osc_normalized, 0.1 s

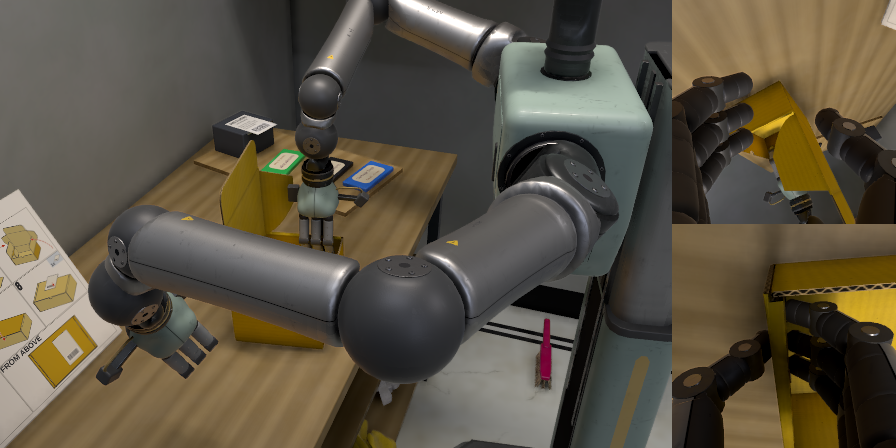R 444 -114 57, 0 0 -100, -3 100 0, 3, tips 0 -13 145, 23 8 146, 0 8 145, -23 8 146. L 557 305 171, 11 -57 -82, 85 -37 38, 45, tips 0 32 145, 23 -30 147, 0 -30 147, -23 -30 147. Base. Camera 199 949 799, 16 -83 -54, -98 -18 -2

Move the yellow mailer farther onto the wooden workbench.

[0.000, 0.000, 0.000, 0.000, 0.000, 0.000, 0.98, 0.000, -0.050, 0.019, 0.000, 0.035, 0.013, 0.000, 0.032, 0.010, 0.000, 0.035, 0.013, 0.000, 0.000, 0.000, 0.000, 0.000, 0.000, 0.29, 0.000, 0.000, 0.000, 0.000, 0.000, 0.000, 0.000, 0.000, 0.000, 0.000, 0.000, 0.000, 0.000, 0.000, 0.000]
